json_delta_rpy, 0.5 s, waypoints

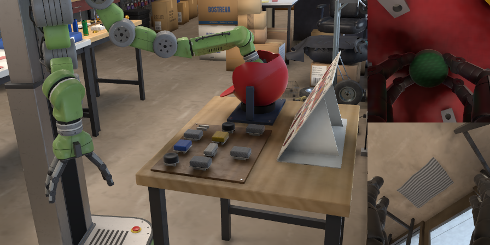R 260 -550 95, 0 0 -100, 78 63 0, 126, tips 18 -74 147, 18 74 147, -18 74 147, -18 -74 147. L 713 288 67, 42 -13 -90, -32 90 -28, 36, tips 19 26 145, 18 -26 145, -18 -27 146, -18 27 146. Base. Camera 730 -1446 629, -20 91 -36, 98 19 -6

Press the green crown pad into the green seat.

{"right": {"position": {"x": 0.0, "y": -0.1, "z": 0.0}, "middle": {"middle_x": 0.0, "middle_y": -0.1, "middle_z": 0.0}, "ring": {"ring_x": 0.0, "ring_y": 0.1, "ring_z": 0.0}}, "left": {"position": {"x": 2.5, "y": -1.5, "z": -5.7}, "rotation": {"roll": 0.0, "pitch": 0.1, "yaw": 0.5}, "grip": 0.17, "thumb": {"thumb_x": -2.0, "thumb_y": -27.0, "thumb_z": -11.0}, "index": {"index_x": 2.0, "index_y": 41.0, "index_z": -20.0}, "middle": {"middle_x": 2.0, "middle_y": 42.0, "middle_z": -21.0}, "ring": {"ring_x": 2.0, "ring_y": -42.0, "ring_z": -22.0}}, "base": {"forward": -0.1, "left": 0.1, "turn_left": 0.0}}
